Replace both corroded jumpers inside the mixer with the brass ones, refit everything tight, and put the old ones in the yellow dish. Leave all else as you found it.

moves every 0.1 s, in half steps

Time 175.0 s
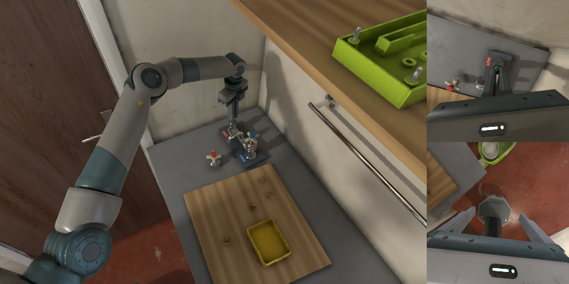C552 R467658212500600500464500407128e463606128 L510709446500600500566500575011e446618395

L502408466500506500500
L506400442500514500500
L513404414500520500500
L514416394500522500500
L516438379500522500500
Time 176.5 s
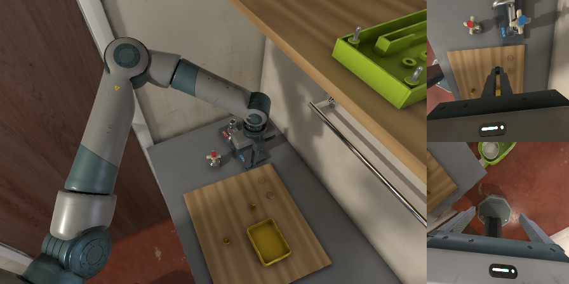C552 R467658212500600500464500407128e463606129 L522695375500600501591500540011e443595387

L518552371499522498500
L519552372500522500500
L519552372499522498500
L519552372497522499500
L517550376497522499500e580576495
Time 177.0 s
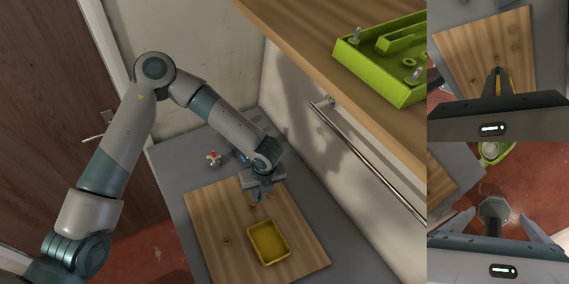C552 R467658212500600500464500407128e463606129 L527707347500600501597500525011e457605387

L516544393497520499500e572578495
L512536413499518498500e559580496
L509534431499516498500e551562492
L505536447499518498500e544538487
L504536462499518498500e539516483
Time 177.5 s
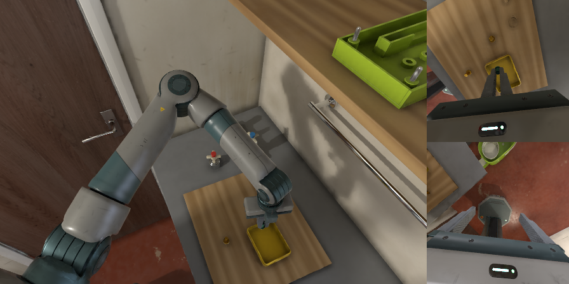C552 R467658212500600500464500407128e463606129 L530716331500600501599500511011e470618385

L501524476
hold
hold
hold
hold
hold
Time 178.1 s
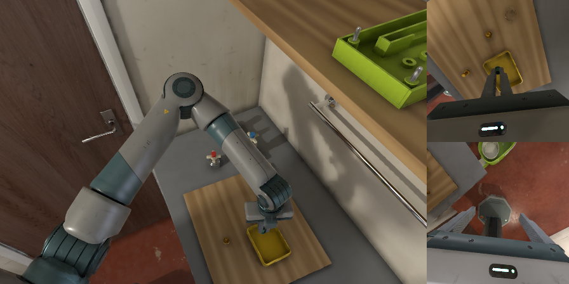C552 R467658212500600500464500407128e463605129 L530718329500600500600500507011e473619384

L504514500
L513532499
L512542500
L506540499
L499532498
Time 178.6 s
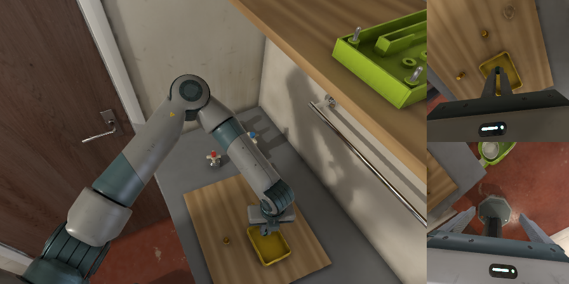C552 R467658212500600500464500407128e463606129 L532725329500600501600500507011e477619381

L497524499500500500518
L497514499
hold
hold
hold
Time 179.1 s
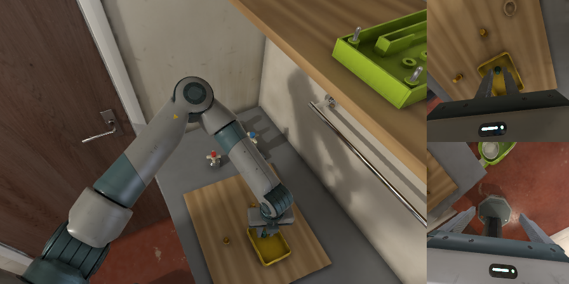C552 R467658212500600500464500407128e463605129 L532728329500600501600500507029e478620380

hold
L497476499
L497456502500500500503
L493446516
L487452532e452542540
L483462541e447556543
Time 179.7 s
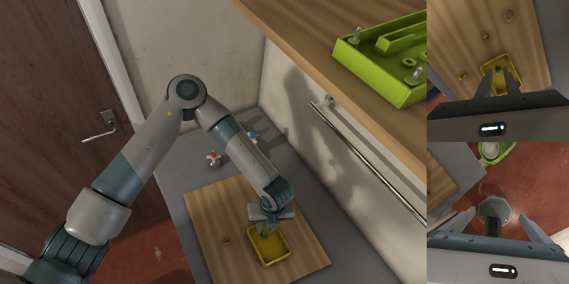C552 R467658212500600500464500407128e463606129 L532721331500600500600500507032e473621384

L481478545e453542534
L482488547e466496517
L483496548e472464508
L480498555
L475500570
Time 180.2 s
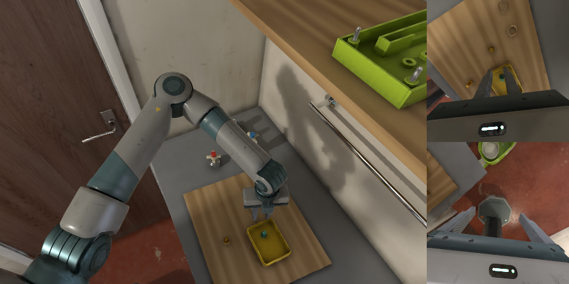C552 R467658212500600500464500407128e463606128 L529719341500600500600500507032e465621389

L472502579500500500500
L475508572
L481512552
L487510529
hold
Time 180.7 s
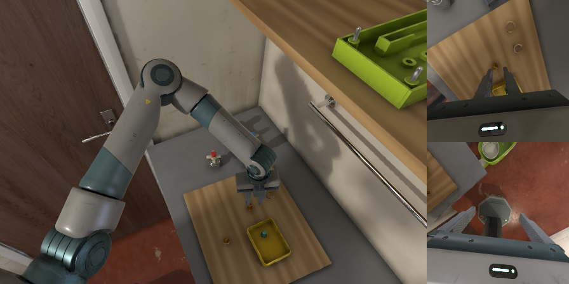C552 R467658212500600500464500407128e463606129 L524721354500600500600500507032e458611389

hold
hold
hold
L464498494
L433498487
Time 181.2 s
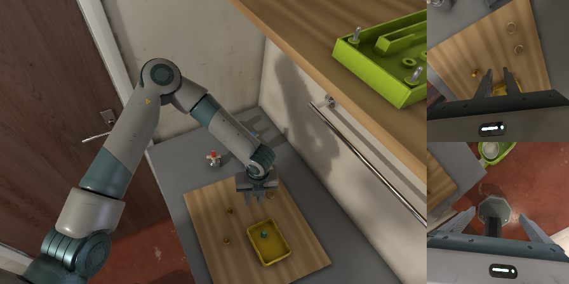C552 R467658212500600500464500407128e463606129 L523721354500600500600500507032e458610388

L418496485
L428496486
L453496492
hold
hold
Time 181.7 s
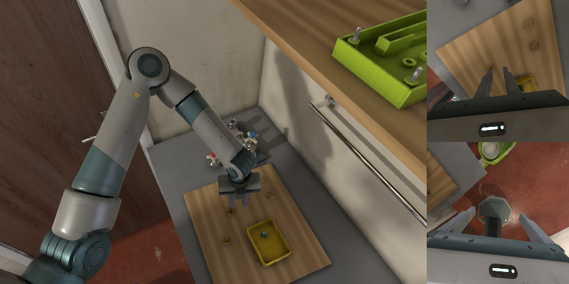C552 R467658212500600500464500407128e463606129 L511721352500600500600500507032e453601387

hold
hold
hold
L484498493
L471498487
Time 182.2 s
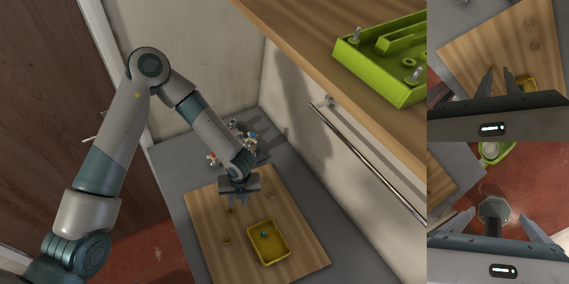C552 R467658212500600500464500407128e463606129 L510721352500600500600500507032e452601387

L462498484
L462496484
L471496487
hold
hold
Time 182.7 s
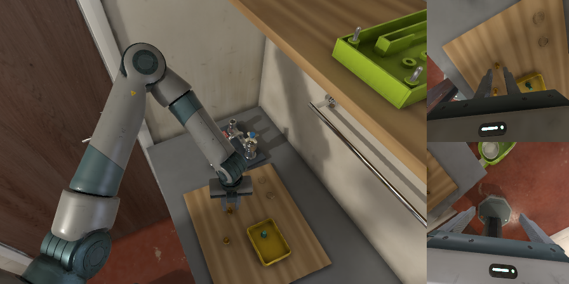C552 R467658212500600500464500407128e463606129 L504721349500600500600500507032e450598386

hold
L498508504
L495518508
L495526508
L496530505
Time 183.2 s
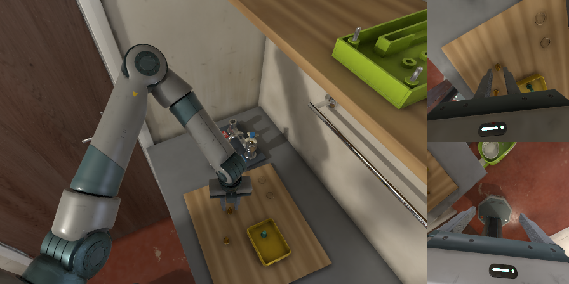C552 R467658212500600500464500407128e463606129 L504724350500600500600500507032e451599387

L498530504
L498528501
L497518499
hold
hold
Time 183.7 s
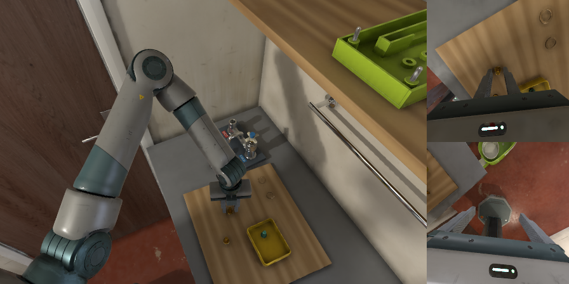C552 R467658212500600500464500407128e463606129 L504729351500600500600500507032e453603387

L497498499500500500468
hold
hold
hold
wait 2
L497478499
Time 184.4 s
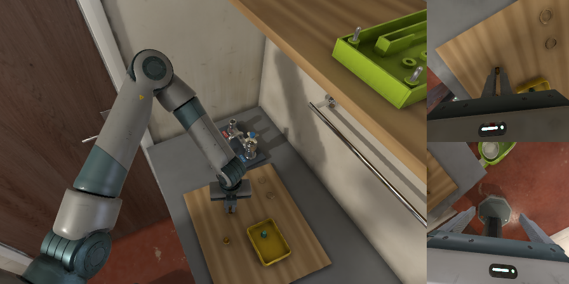C552 R467658212500600500464500407128e463606129 L504729351499600500600501507011e453603387

L498458504
L500434519500492500500
L500422538500482500500
L501418566500476500500
L503422588500474500500
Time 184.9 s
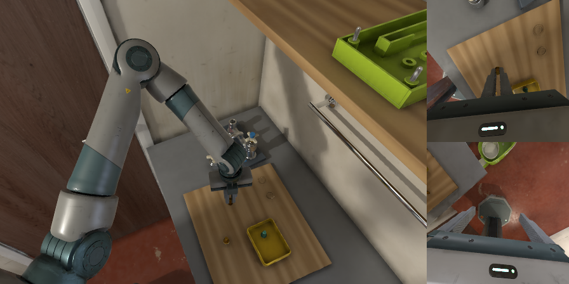C552 R467658212500600500464500407128e463606129 L504717357500600500599500515011e446593385

L504428604500474500500
L504432608500474500500
L505432610502474499500
L505432610502474499500
L505432610502474499500
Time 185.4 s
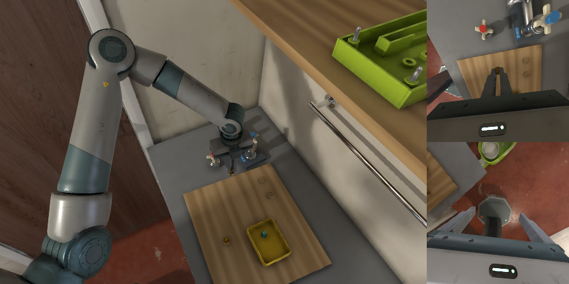C552 R467658212500600500464500407128e463606128 L506702380500600499594500534011e434587384

L505432610502474499500
L503434611503474501500
L504438613503474501500
L504450616501474502500
L504466620500474500500
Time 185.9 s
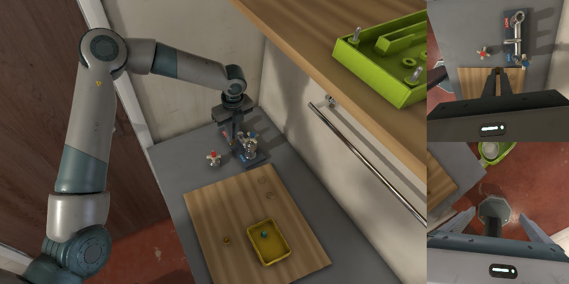C552 R467658212500600500464500407128e463606128 L507689404500600500586500552011e431588385

L505488624502474499500
L506510623502474499500
L506532619502474499500
L505548614503474501500
L504558608503474501500
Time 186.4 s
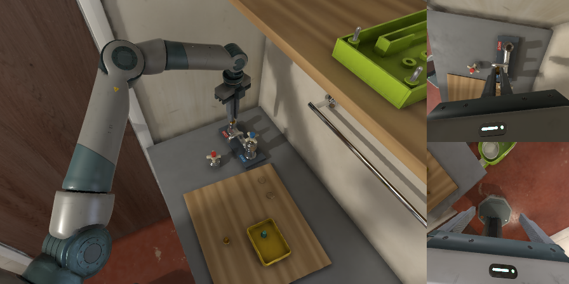C552 R467658212500600500464500407128e463606128 L509692430500600498574501567011e438599390

L504560597503474501500
L502558574
L500554552
L499546529504498500500
L500536514
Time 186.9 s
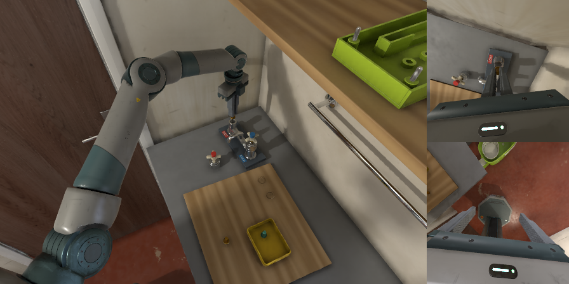C552 R467658212500600500464500407128e463606128 L510704445500600499566501575011e446614393

L499522506
hold
hold
hold
hold
L496502498
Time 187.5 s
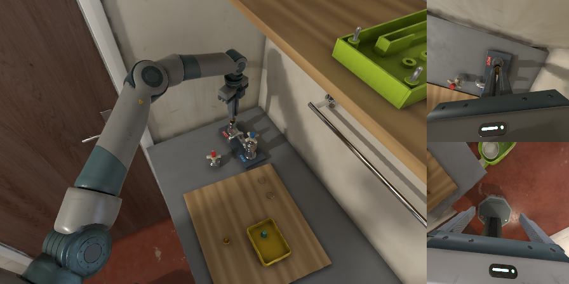C552 R467658212500600500464500407128e463606128 L510707446500600500566500575011e447616394

L496506498
L496512498
L496514498
L496514498
L497514499
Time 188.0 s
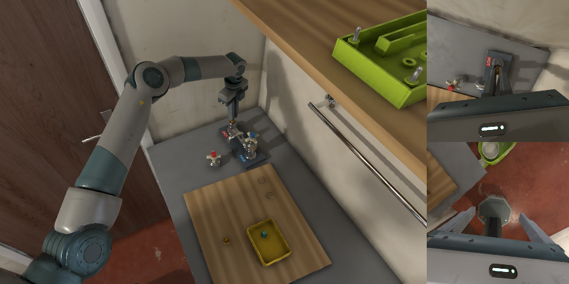C552 R467658212500600500464500407128e463606128 L510711446500600500566500575011e447617394

L497516499
L497518499
L497520499
L497518499
hold
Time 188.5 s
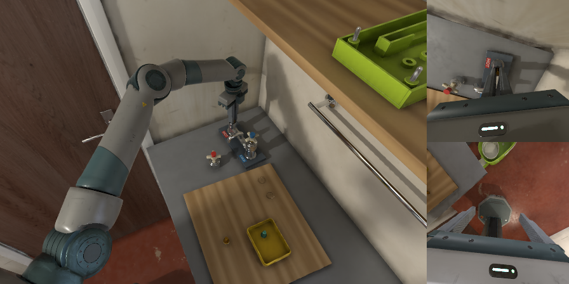C552 R467658212500600500464500407128e463606128 L510715446500600500566500575011e448619394

hold
hold
L496498498500500500518
hold
hold
L499498498
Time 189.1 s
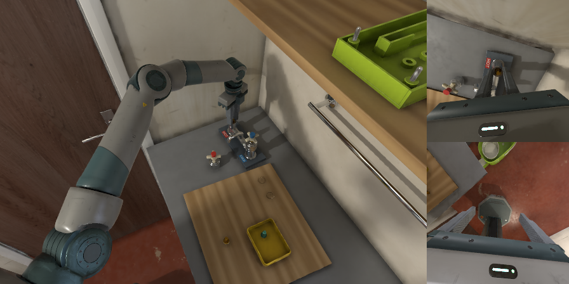C552 R467658212500600500464500407128e463606128 L510716446499600500566500575029e448619394

L499494498
L497478499
L494458494
L485444476
L475444452499500498538e463432490
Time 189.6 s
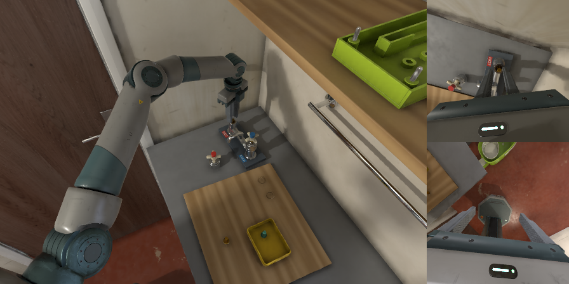C552 R467658212500600500464500407128e463606128 L509709444499600500566500575034e446616394

L464460431
L456480414
L451496406
L450500401
L450502401
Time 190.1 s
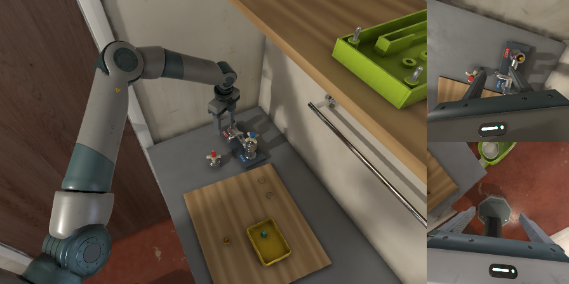C552 R467658212500600500464500407128e463606128 L500706426500600500566499575067e435599390

L450502401
L451504403
L452508408
L460516421
L469520439
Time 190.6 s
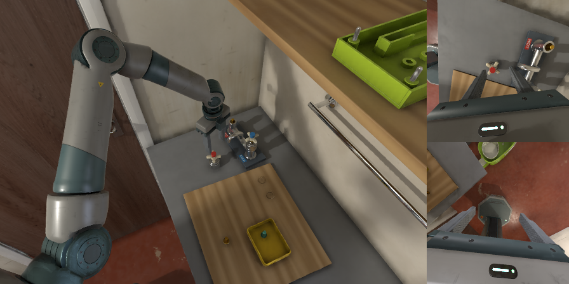C552 R467658212500600500464500407128e463606128 L491709407500600500566500575067e428587385

L481516465
L489508483
hold
hold
hold
L497528499
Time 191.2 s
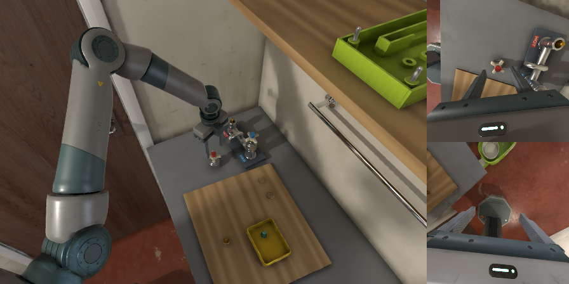C552 R467658212500600500464500407128e463606128 L489710404500600500566500575067e428586385

L497560499
L497586499
L499592498
L499582498
L497568499
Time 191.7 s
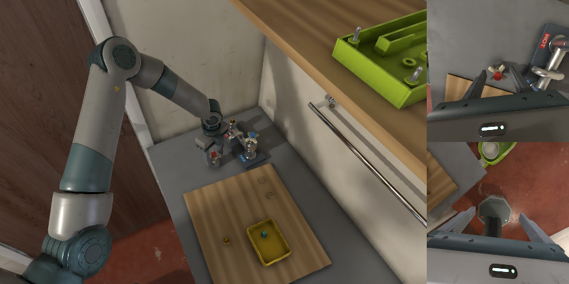C552 R467658212500600500464500407128e463606128 L489727404500600499566501575067e435595388

L496552498502498499500
L496540498
L497524499
hold
hold
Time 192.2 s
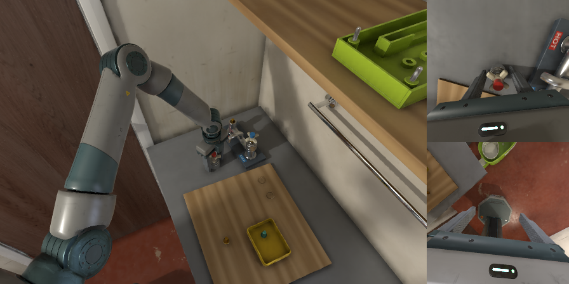C552 R467658212500600500464500407128e463606128 L489735404500600500565500576067e439600390

L497498499500500500460
L497498499500500500460
L499498498500500500460
L499498498500500500490
L499498498500500500490
L499498498500500500490
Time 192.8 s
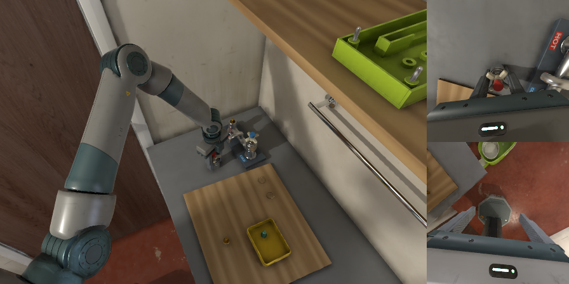C552 R467658212500600500464500407128e463606128 L489735404500600500565500576044e439600390

hold
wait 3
L497478499
L497456499
L498426501
L499406503
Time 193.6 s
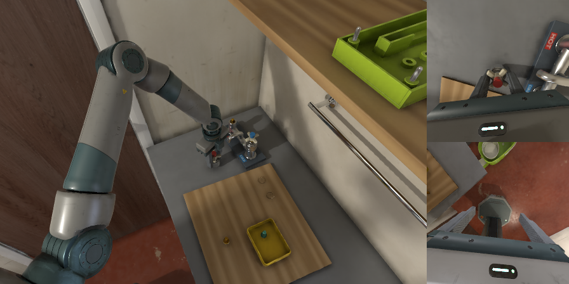C552 R467658212500600500464500407128e463606128 L489730404500600500565500576044e437596389

L505390511
L508384521
L516388537
L524400553
L535428575
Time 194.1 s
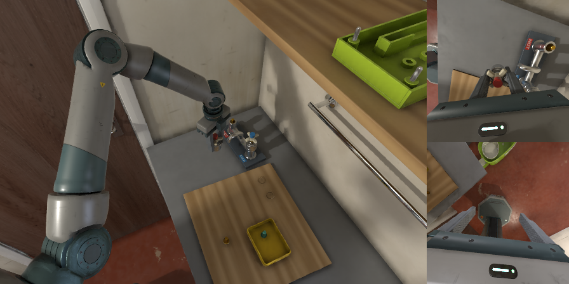C552 R467658212500600500464500407128e463606128 L492707410500600500565500576044e428588386

L543456591
L547482602
L551492608
L550496606
L546496601
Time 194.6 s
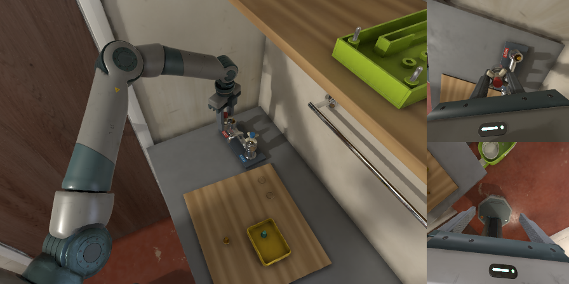C552 R467658212500600500464500407128e463606128 L503702431499600498565502576044e436600391

L540498586
L531500568
L520510547
L510516527
L503514512
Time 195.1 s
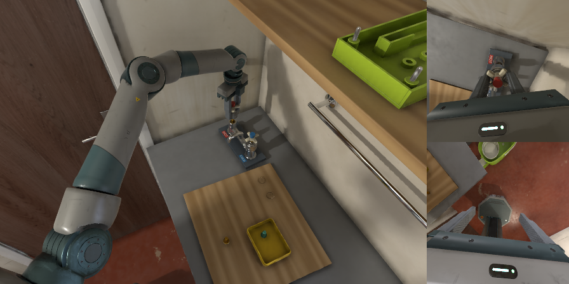C552 R467658212500600500464500407128e463606128 L509704445500600499565501576044e446613393

hold
hold
hold
L497500499
L497506499
L497514499
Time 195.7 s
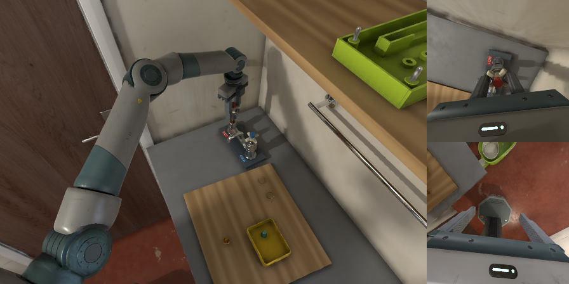C552 R467658212500600500464500407128e463606128 L510706446500600500565500576044e447614393

L496522498
L496526498
L496530498502498499500
L497526499502484499500
L497520499500470500500
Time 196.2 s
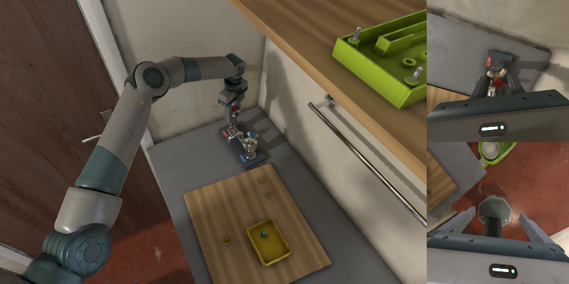C552 R467658212500600500464500407128e463606128 L510712446500600500563500577044e447617394

L497514499500458500500
L496508498500454500500
L498504497500452500500
L498502497500452500500
L499502498500452500500e513500494
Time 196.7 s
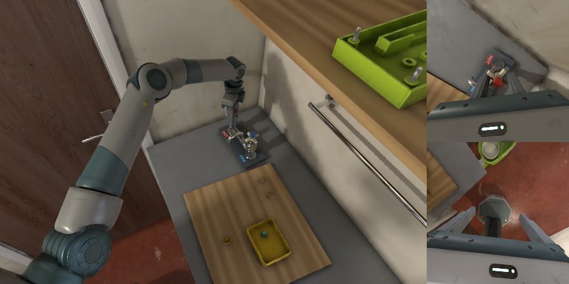C552 R467658212500600500464500407128e463606128 L510715446500600500534500594044e449617394

L497500499500454500500
L497500499502468499500
L496502498
hold
hold
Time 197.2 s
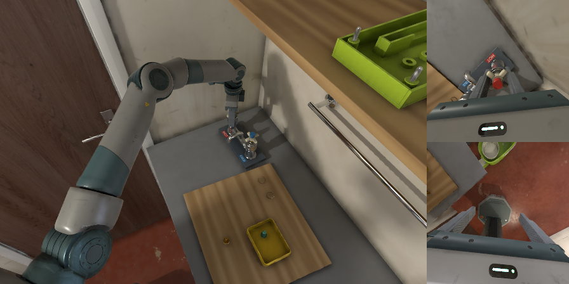C552 R467658212500600500464500407128e463606128 L510716446500600500514500599044e450616393

hold
L499498498500544500500
L499498498500588500500
L499498498500620500500
L499498498500630500500
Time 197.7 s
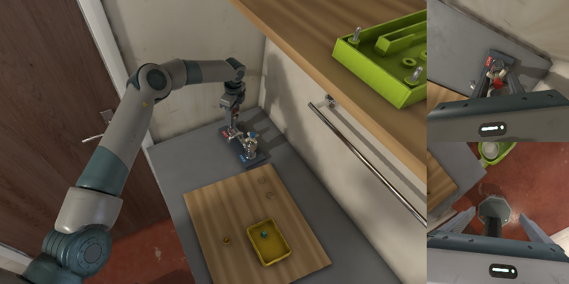C552 R467658212500600500464500407128e463606128 L510716446500600500559500581044e448618394

L498498497500632500500
L498498497500634500500
L496498498500634500500
L496498498500634500500
L496498498500634500500
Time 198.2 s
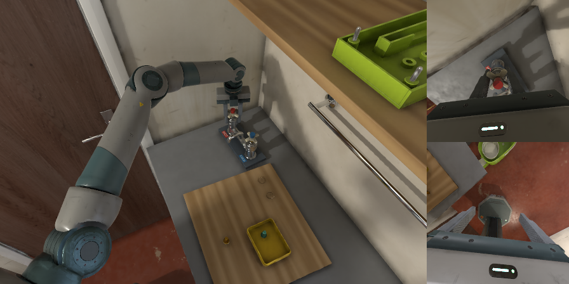C552 R467658212500600500464500407128e463606128 L510716446500600500600500495044e446621395

L496498498500634500500
L496498498500634500500
L496498498500634500500e504514502
L496498498500634500500
L496498498500634500500
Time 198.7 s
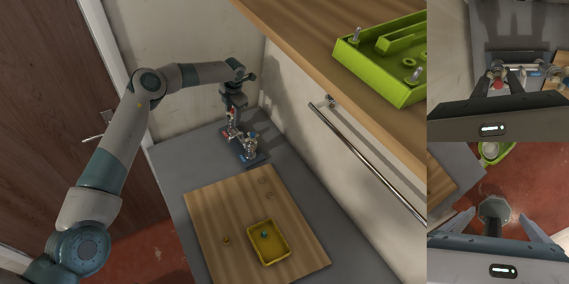C552 R467658212500600500464500407128e463606128 L510716446500600500550500413044e444624396

L496498498500634500500
L496498498500634500500
L496498498500634500500
L496498498500634500500
L494498499500634500500
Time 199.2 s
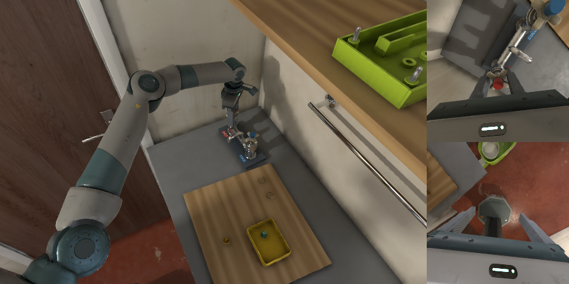C552 R467658212500600500464500407128e463606128 L510716446500600500455500411044e443626397

L494498499500634500500
L494498499502634499500
L496498500502634499500
L496498500500634500500
L497498499500628500500
